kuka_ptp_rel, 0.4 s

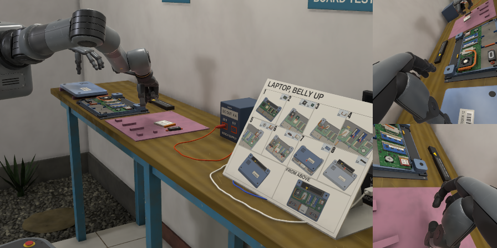R joints 74 101 -92 132 75 -28 22, 509 -255 65, 1 2 -100, 82 57 2, 14, tips 17 25 108, 26 67 109, 6 44 75, -13 40 66. L joints 30 70 -14 91 115 -71 -53, 590 319 124, 11 -24 -96, -38 89 -26, 96, tips 17 13 122, 29 -106 123, 6 -107 125, -18 -107 121. Torso joints 568. Base. Camera -518 -1682 490, 63 73 -27, 76 -65 0

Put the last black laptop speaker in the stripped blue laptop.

R: PTP_REL {A1 -0.31, A2 1.84, A3 4.10, A4 -17.01, A5 44.52, A6 -9.56, A7 -54.82}
R: GRIP(13.8)
